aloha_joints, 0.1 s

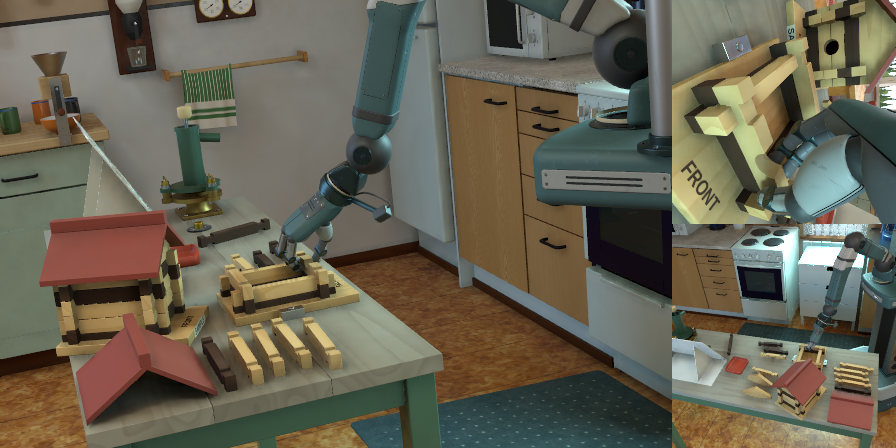R joints -19 48 114 -28 -51, 607 182 61, 43 -36 -83, 54 84 -8, 20, tips 15 29 125, 24 64 125, 6 63 126. Torso joints 657. Base. Camera -542 1465 550, 62 -74 -24, -78 -62 -11
[-0.333, 0.834, 1.996, -0.483, -0.887, 0.21, 0.015, 0.029, 0.125, 0.024, 0.064, 0.125, 0.006, 0.063, 0.126, 0.657, 0.000, 0.000, 0.000]

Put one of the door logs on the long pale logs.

[-0.334, 0.835, 1.996, -0.483, -0.887, 0.27, 0.015, 0.026, 0.125, 0.024, 0.067, 0.125, 0.006, 0.068, 0.126, 0.657, 0.000, 0.000, 0.000]
